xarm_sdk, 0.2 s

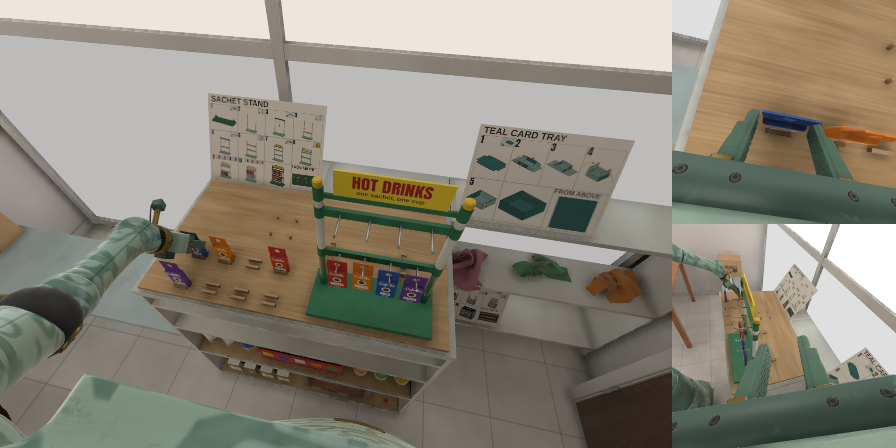R 460 -383 585, 38 84 -40, 90 -22 39, 31. L 504 522 86, 56 -1 -83, -1 -100 0, 56. Base. Head 12 50. Camera 89 16 774, 63 13 -77, 21 -98 0
right.set_servo_cartesian([459.7, -383.3, 584.6, 135.8, -56.4, 115.1])
right.set_gripper_position(243)
left.set_servo_cartesian([504.2, 521.6, 86.0, 179.8, -34.2, -0.4])
left.set_gripper_position(431)
base.move(0.0, 0.0, 0.0)
head.move(12.0, 49.9)

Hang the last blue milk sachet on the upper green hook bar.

right.set_servo_cartesian([459.7, -383.4, 584.6, 135.8, -56.4, 115.1])
left.set_servo_cartesian([503.9, 521.6, 85.9, 179.9, -34.2, -0.4])
left.set_gripper_position(327)
base.move(-0.1, 0.0, 0.0)
